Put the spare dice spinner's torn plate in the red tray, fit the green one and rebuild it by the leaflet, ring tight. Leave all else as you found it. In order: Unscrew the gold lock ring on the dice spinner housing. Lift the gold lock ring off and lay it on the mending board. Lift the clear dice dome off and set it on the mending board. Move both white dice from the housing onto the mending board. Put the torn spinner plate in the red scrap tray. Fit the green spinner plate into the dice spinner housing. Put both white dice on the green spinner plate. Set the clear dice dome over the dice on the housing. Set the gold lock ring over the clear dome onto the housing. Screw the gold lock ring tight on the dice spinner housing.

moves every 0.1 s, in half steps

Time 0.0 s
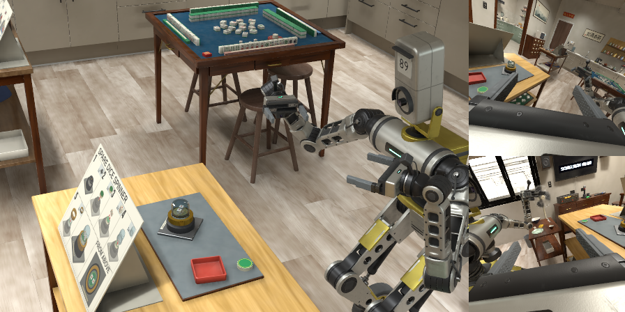C530 R553740730525507403403498475110e584792793 L589721621420507560559487580110e649788590

hold
R500496500 L500496500
R500488500e500488500 L500488500e500488500
R500476500e500476500 L500476500e502476501
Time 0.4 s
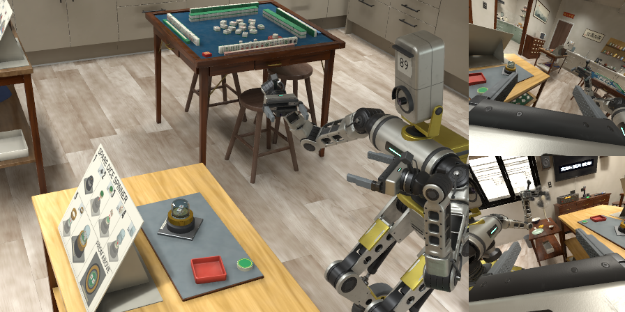C530 R553738730525507403403498475110e584791793 L589719621420507560559486580110e649787590

R500466500e501466498 L500466500e502466501
R500458500e500458500 L500458500e498458499
R500448500e495450503 L500448500e497448497
R500448500e495452503 L500448500e497450495
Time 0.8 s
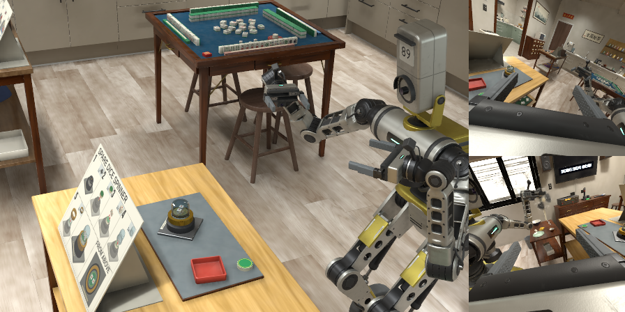C530 R553728730525507403403498475110e584782793 L589709622420507560559487580110e648777589

R500460500e500460500 L500458500e500460500
R500460500e500460500 L500460500e500460500
R500460500e500460500 L500462500e500462500
R500464500e502462501 L500464500e502464501
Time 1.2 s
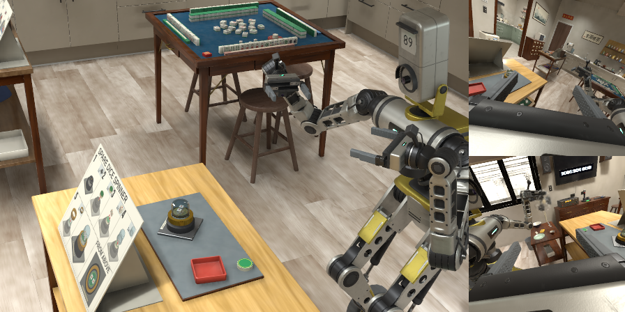C530 R553719730525507403403498475110e583773793 L589700621420507560559486580110e648768589

R500464500e502462501 L500462500e499462502
R500458500e500460500 L500458500e500460500
R500458500e498458499 L500458500e500458500
R500460500e500460500 L500460500e500460500
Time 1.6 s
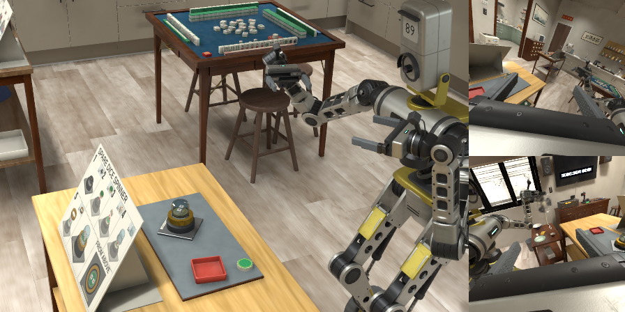C530 R553710730525507403403498475110e583764793 L589691621420507560559486580110e648759589

R500462500e500462500 L500462500e500462500
R500464500e500464500 L500464500e502464501
R500462500e500462500 L500464500e500464500
R500464500e501464498 L500464500e499464502
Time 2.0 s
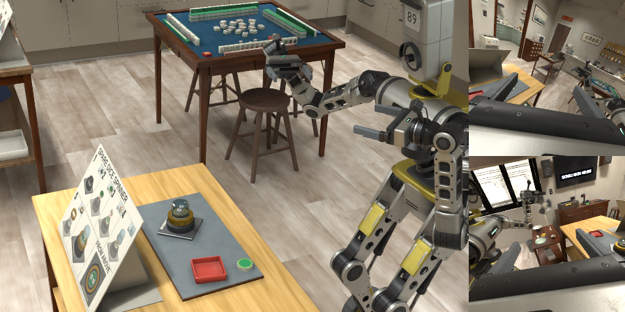C530 R553702730525507403403498475110e583756793 L589683621420507560559487580110e648751589

R500462500e501462498 L500462500e499462502
R500466500e502464499 L500466500e503464503
R500474500e507470498 L500474500e505474506
R500486500e504484499 L500486500e503486503
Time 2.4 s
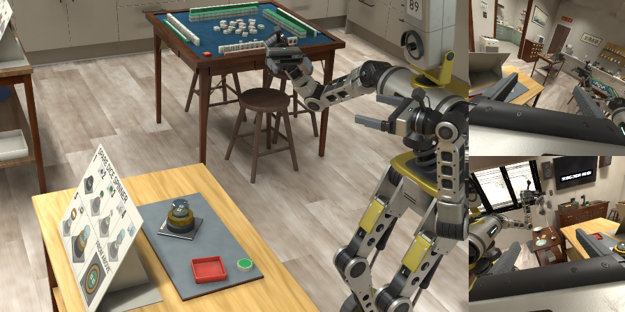C530 R553696730525507403403498475110e584748793 L589677622420507560559487580110e649744590

R500496500
hold
hold
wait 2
B503500501
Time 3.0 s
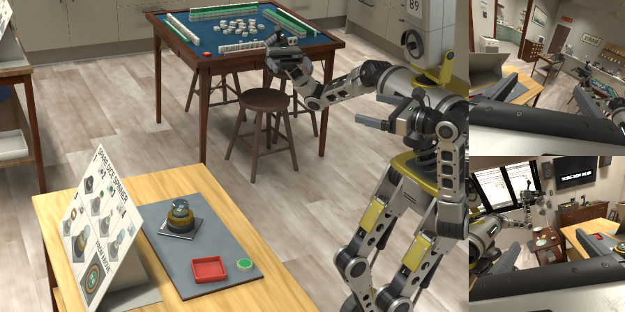C530 R553696730525507403403498475110e584747793 L589677621420507560559487580110e649743590

B513500504
B526500509
B539500514
B549501517
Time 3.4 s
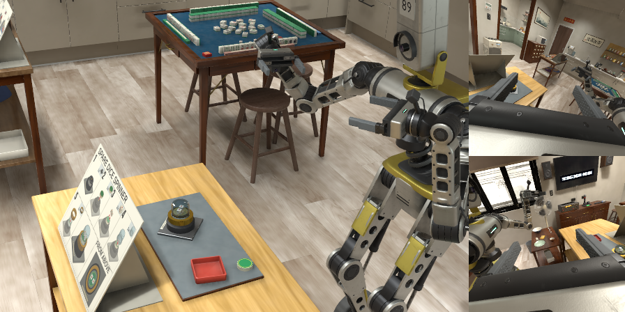C530 R544695722527507404404498473110e573747786 L582676615419507558557487581110e643743585

B556501519
B560501521
B561501522
B559501520
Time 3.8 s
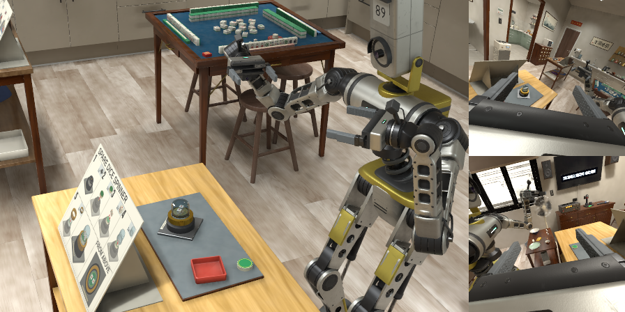C530 R520696702533507406406498467110e545747768 L565677598415507553551487585110e628743572

B553501518
B544501516
B533501512
B520500507
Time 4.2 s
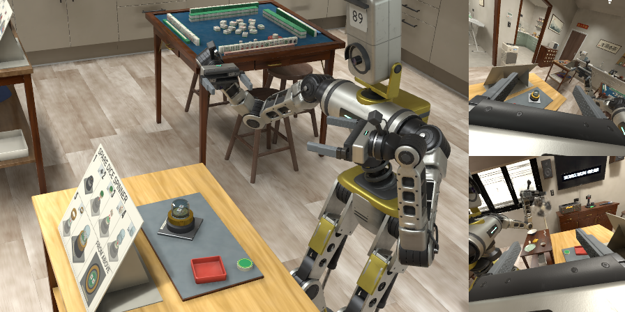C530 R502696686538507408408498462110e525747753 L552677583413507549547486587110e616743561

B508500503
hold
hold
hold
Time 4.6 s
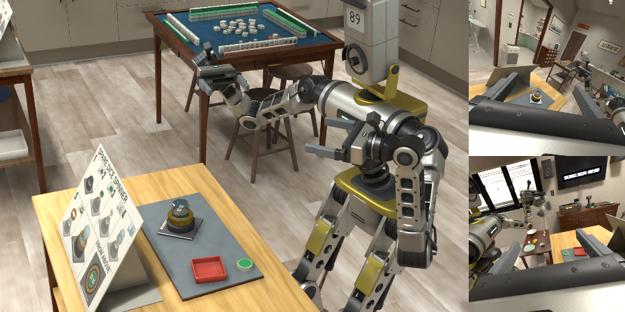C530 R501695684538507408408498462110e523747751 L552676582413507548547487587110e616743559

hold
hold
R500500500500500500486
R497506495504502499500
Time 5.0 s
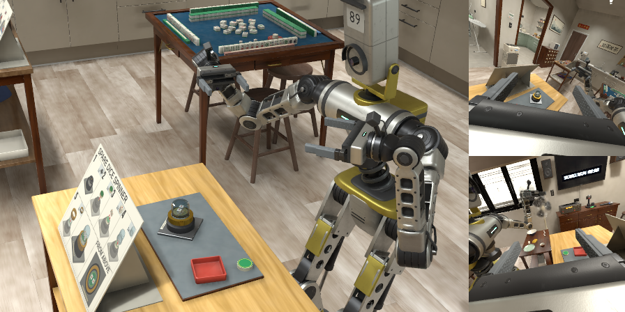C530 R501696684538508408408498462096e523747751 L552676582413507548547487587110e615743559

R493514490507504496500
R485524479515508492500
R480534469522512488500
R477540464527514487500
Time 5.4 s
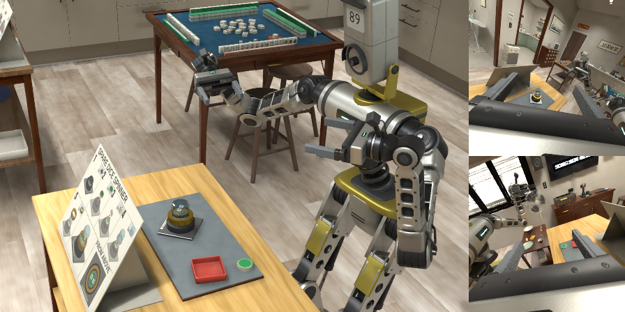C530 R497702679532517407405509469096e523745753 L552677582413507548547487587110e615743559

R475542464529516485500
R475544464529516485500
R477544464529516487500
R477544464531516488500
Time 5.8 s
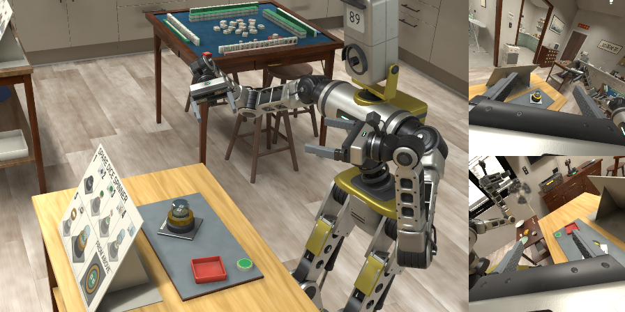C530 R492712671524535410404524484096e521739757 L552676582413507548547487587110e615743559

R479544465531516488500
R479544465531516488500
R480544467531518488500
R480542469530518490500
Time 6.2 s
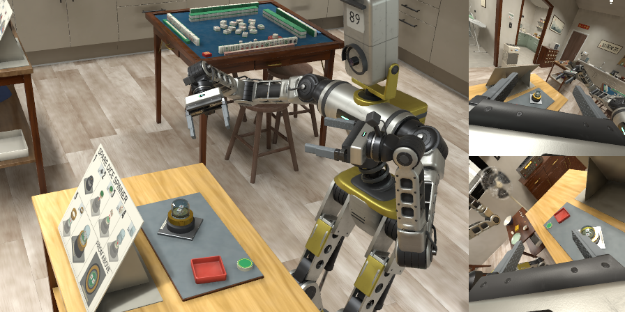C530 R488722663518554418406535503096e516729758 L552676582413507548547487587110e615743559

R481542472530518490500
R481542472530518490500
R483544472529518492500
R482542474529518492500
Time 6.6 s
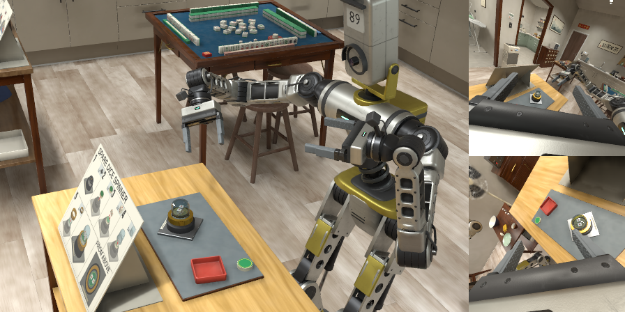C530 R484731657512570430411538524096e510727752 L552677582413507548547487587110e615743559

R482540476529518492500
R482540476531518494500
R481540478531518494500
R483540480531518494500
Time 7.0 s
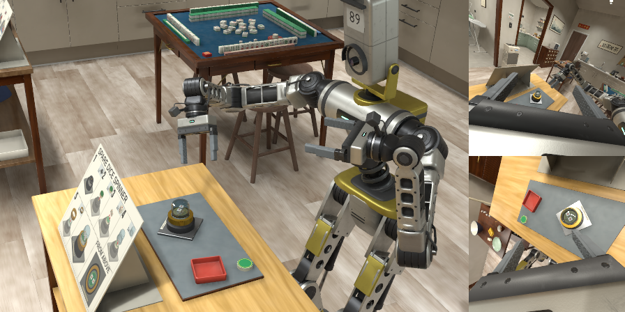C530 R479740652508584447418535544096e504727740 L552676582413507548547487587110e615743559

R482540482530520496500
R480536484530520498500
R480536484530520498500
R479536486530520498500
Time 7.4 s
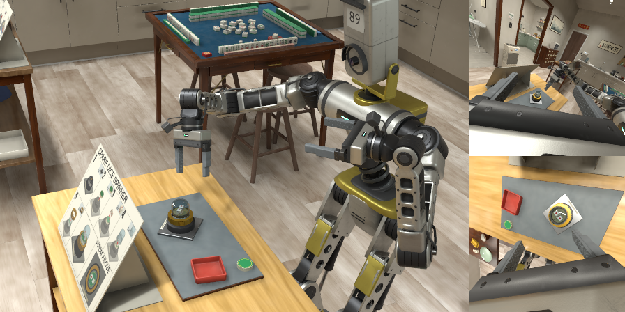C530 R475749649503594467427525563096e500727728 L552676582413507548547487587110e615743559

R479534488528520498500
R476532489528522498500
R476532489530522498500
R478528490529520500500e491478452
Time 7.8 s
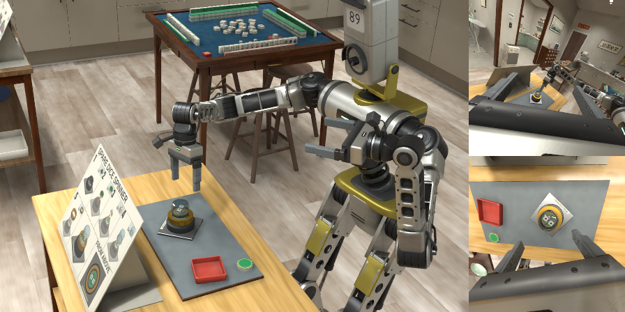C530 R470756646501599488438510578096e497726716 L552676582413507548547487587110e615743559

R482524491525518501500e491470460
R485518494516512501500e494476471
R490512497510508501500e497486482
hold
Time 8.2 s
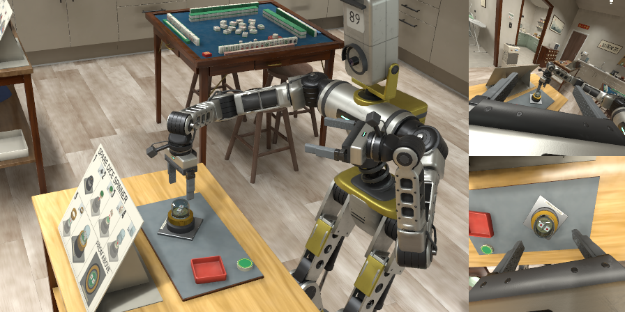C530 R467759645500600500446500584096e496721709 L552677582413507548547487587110e616743559

hold
hold
hold
hold
R499512498500500500496
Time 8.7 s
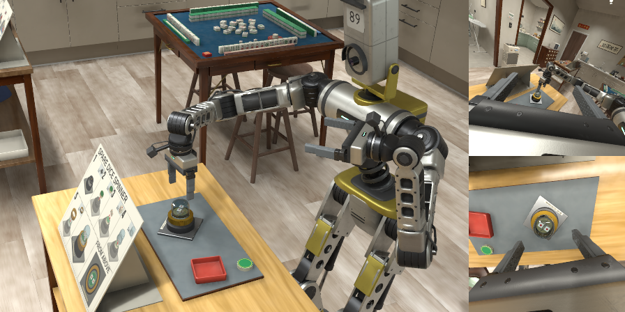C530 R467759645500600499446500584096e496721709 L552676582413507548547487587110e615743559

R499526496
R498548493
R496566491
R496574491
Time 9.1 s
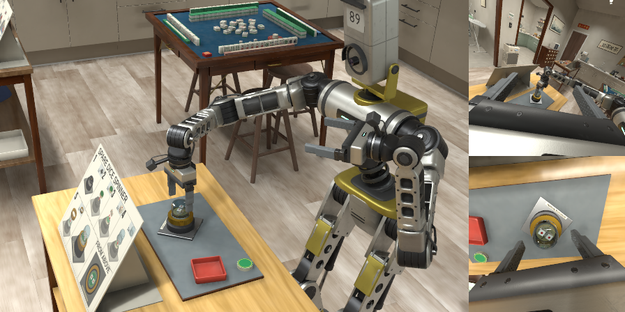C530 R467771644500600500446500584092e497724708 L552676582413507548547487587110e615743559

R498572493
R499554496
R501534498
R499516502
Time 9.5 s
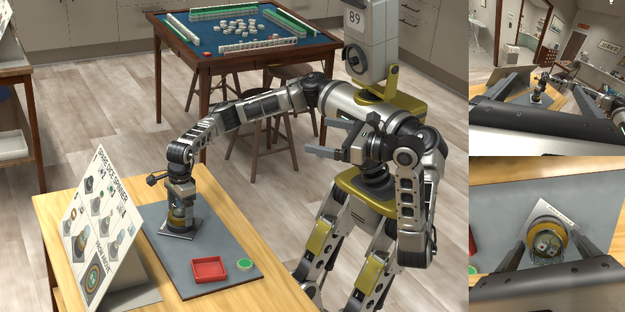C530 R466781643500600500445500584092e499729707 L552676582413507548547487587110e615743559

hold
hold
hold
R500498500502500501475
hold
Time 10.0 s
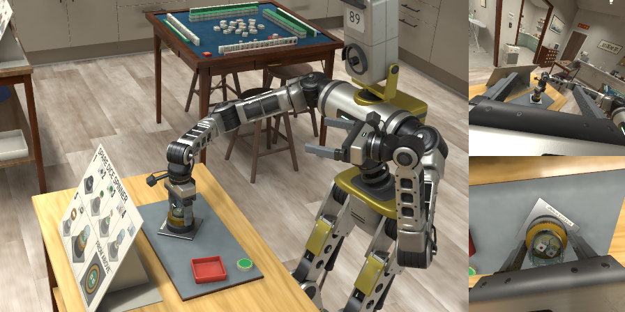C530 R466781643500600500445500584075e499729707 L552676582413507548547487587110e615743559

R501500498
hold
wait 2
R500500500500474500500
R500500500500446500500
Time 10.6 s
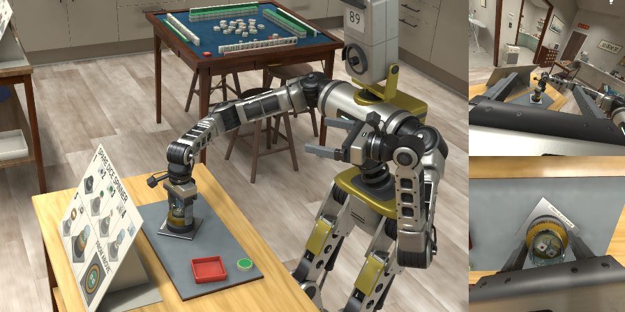C530 R466781643500600500435500576075e499729707 L552676582413507548547487587110e615743559

R500500500500424500500
R500500500500408500500
R500500500500400500500
R500500500500398500500
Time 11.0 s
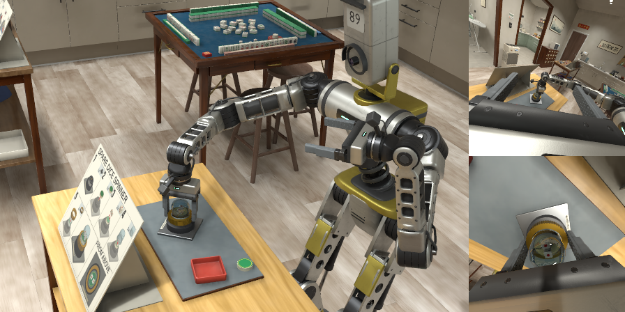C530 R467781643500600500401500517075e498727708 L552676582413507548547487587110e615743559

R498500499500398500500
R498500499500400500500
R498500499500400500500
R498500499500400500500
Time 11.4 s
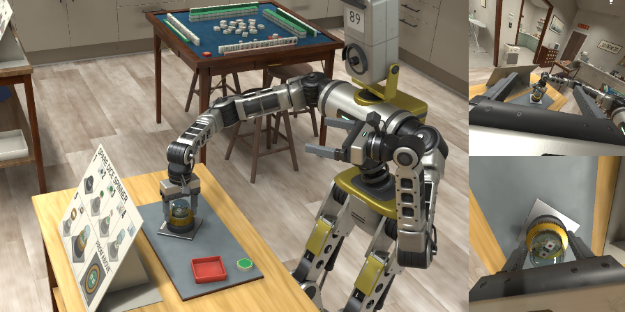C530 R467781643500600500417500444075e497725708 L552676582413507548547487587110e615743559

R498500499500400500500
R498500499500400500500
R498500499500398500500
R498500499500398500500
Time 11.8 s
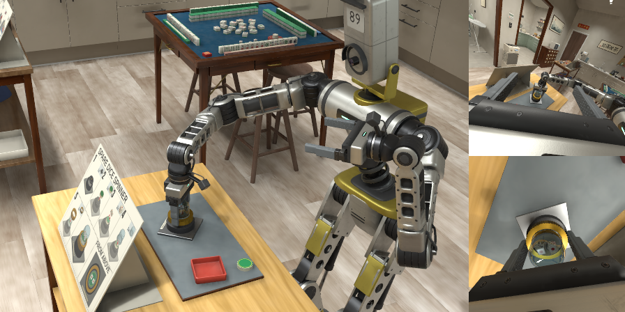C530 R467781643500600500479500402075e497723708 L552676582413507548547487587110e615743559

R498500499500400500500
R498500499500400500500
R498500499500400500500
R499500498500402500500
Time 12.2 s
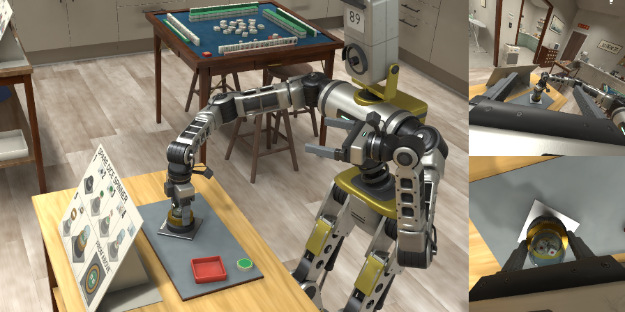C530 R467781643500600500551500414075e496721708 L552676582413507548547487587110e615743559

R499500498500416500500
R499500498500436500500
R499500498500464500500
hold
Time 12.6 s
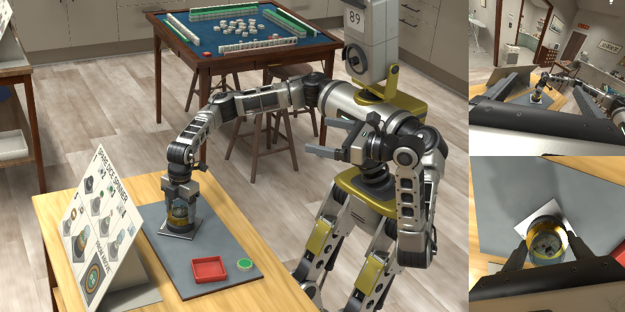C530 R467781643500600501580500441075e496721708 L552676582413507548547487587110e615743559

hold
R499500498498500501510
hold
R500500500500500500500
R500500500
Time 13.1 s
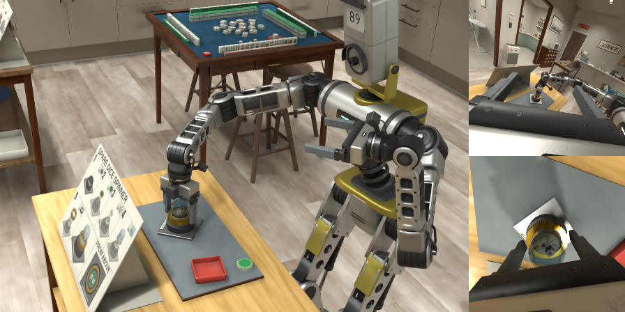C530 R466781643500600500581500441085e496721709 L552676582413507548547487587110e615743559

R500500500500504500500
R500500500500528500500
R500500500500554500500
R500502500501578498500
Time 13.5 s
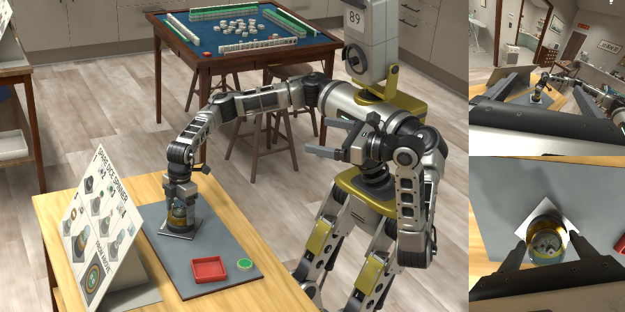C530 R466781643500600500561500421085e496721708 L552676582413507548547487587110e615743559

R500502500501596498500
R500500500500604500500
R500498500500606500500
R500500500500606500500
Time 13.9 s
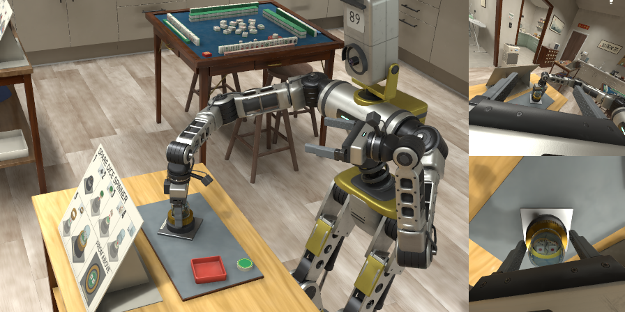C530 R466781643500600500487500401085e496722708 L552676582413507548547487587110e615743559

R500500500500606500500e504514501
R500500500500606500500
R500500500500606500500
R500500500500606500500
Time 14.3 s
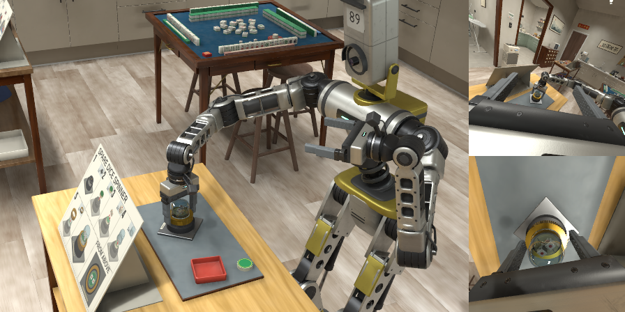C530 R466781643500600500420500440085e497724708 L552676582413507548547487587110e615743559

R500500500500606500500
R500500500500606500500
R500500500500606500500
R500500500500604500500
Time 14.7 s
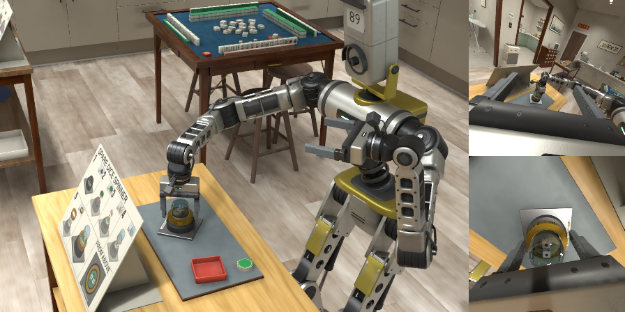C530 R466781643500600500401500516085e498726708 L552676582413507548547487587110e615743559

R500500500500604500500
R500500500501606498500
R500500500500606500500
R500502500500606500500
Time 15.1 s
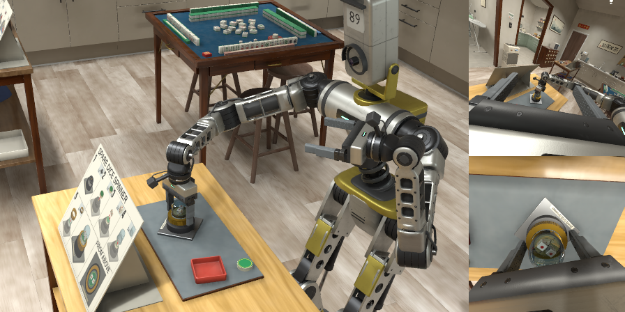C530 R466781643500600500443500582085e498728707 L552676582413507548547487587110e615743559

R500500500500606500500
R500500500500606500500
R500500500500606500500
R500500500501606498500
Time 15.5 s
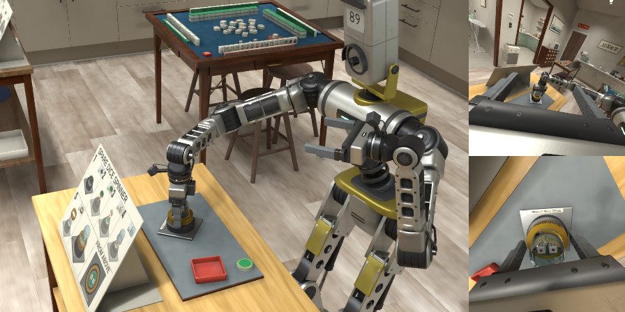C530 R466781643500600500519500598085e499730707 L552676582413507548547487587110e615743559

R500500500500606500500e508518494
R500500500500604500500
R502502501500604500500
R500500500501606498500
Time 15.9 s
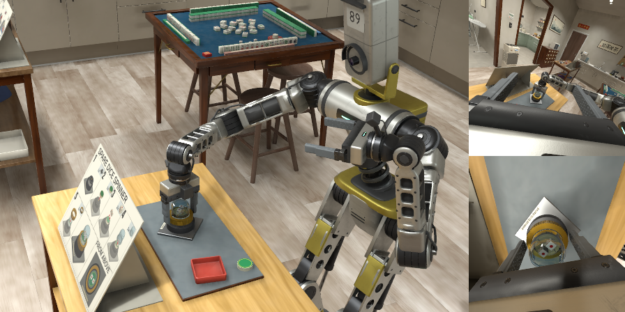C530 R467781643500600500584500555085e501734706 L552676582413507548547487587110e616743559

R500500500501604498500
R500500500502588501500
R500500500502566501500
R500500500500538500500
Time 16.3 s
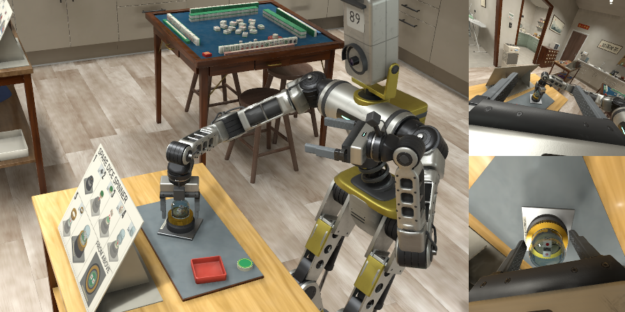C530 R466781643500600500600500498085e502736705 L552676582413507548547487587110e616743559

hold
hold
hold
R500500500500500500482
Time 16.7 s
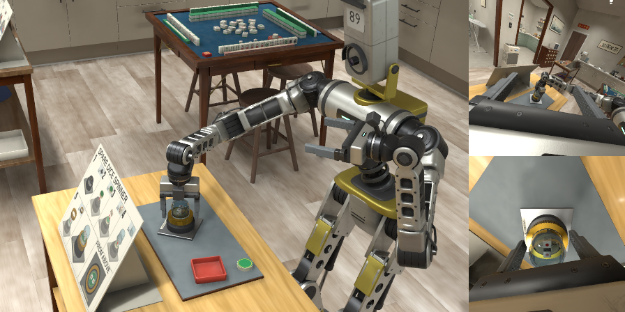C530 R466781643500600500600500496080e502736705 L552676582413507548547487587110e616743559

hold
hold
hold
R498500499500486500500
R498500499500460500500
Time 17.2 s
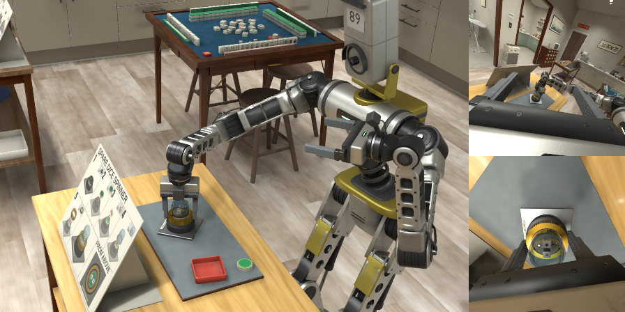C530 R467781643500600500600500500075e502736705 L552676582413507548547487587110e616743559

R498500499500432500500
R498500499500410500500
R498500499500398500500
R498500499500394500500
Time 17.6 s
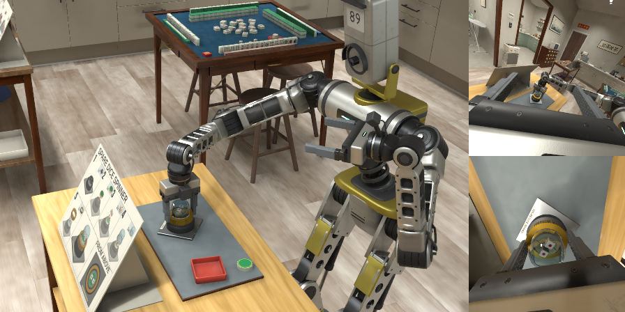C530 R467781643500600501581500558075e500733706 L552676582413507548547487587110e616743559

R498500499498394499500
R498500499498394499500
R498500499499394502500
R498500499499394502500
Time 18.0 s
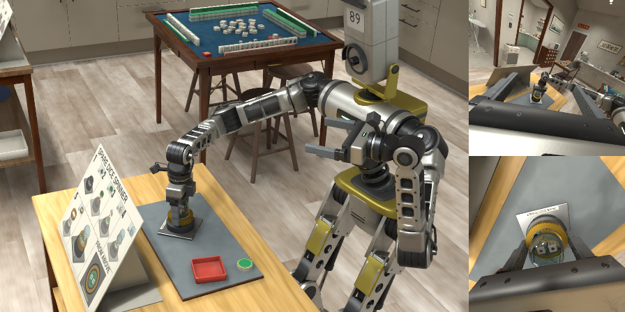C530 R467781643500600501516499599075e499730707 L552676582413507548547487587110e616743559

R498500499498394499500
R498500499498394499500
R498500499498394501500
R499500498498394501500
